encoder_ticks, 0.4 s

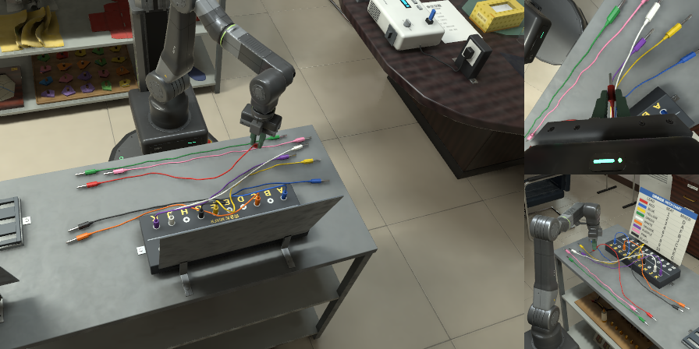R joints -31 21 74 -1 84 74, 496 179 118, 2 -2 -100, 68 74 0, 14. Torso joints 227. Base. Camera 1375 -250 1232, -54 29 -79, 33 94 12
1696,2290,2894,2033,3002,2886,14,227,0,0,2048

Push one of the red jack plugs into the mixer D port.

1697,2263,2958,1901,2898,2770,0,227,0,0,2048
